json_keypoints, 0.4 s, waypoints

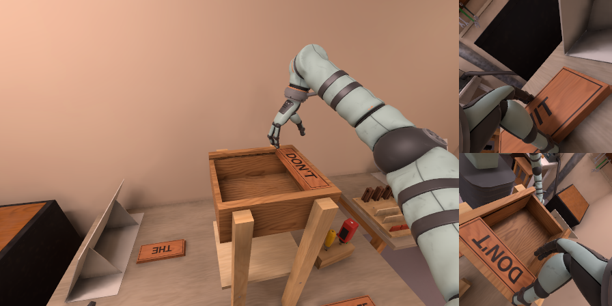R 538 -278 1342, 2 -39 -92, -3 92 -39, 72, tips 13 -3 104, 17 82 106, 4 81 105. L 348 480 741, 0 0 -100, -7 -100 0, 80, tips 13 7 104, 18 -86 105, 4 -84 106. Base. Head -10 30. Camera 85 -15 1580, 85 -15 -51, -17 -99 0
{"right": {"points": [536.1, -230.9, 1452.1, 539.5, -320.2, 1359.8, 537.0, -235.6, 1323.7], "thumb": [12.8, -3.2, 104.5], "index": [17.3, 81.6, 105.5], "middle": [3.8, 81.1, 105.5]}, "left": {"points": [348.0, 479.4, 860.6, 344.8, 429.9, 740.5, 351.5, 529.4, 740.7], "thumb": [12.6, 7.1, 104.2], "index": [17.5, -86.2, 105.2], "middle": [3.5, -84.1, 105.9]}, "base": [0.0, 0.0, 0.000], "head": [-0.171, 0.525]}

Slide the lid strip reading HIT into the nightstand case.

{"right": {"points": [535.8, -229.8, 1452.5, 539.3, -319.0, 1360.1, 536.9, -234.7, 1324.1], "thumb": [12.7, -3.1, 104.5], "index": [17.2, 80.8, 105.5], "middle": [3.7, 80.6, 105.5]}, "left": {"points": [350.1, 471.1, 923.2, 340.9, 429.7, 803.1, 359.8, 512.5, 803.2], "thumb": [13.6, -16.9, 107.2], "index": [17.0, -73.4, 108.1], "middle": [3.5, -76.1, 105.9]}}
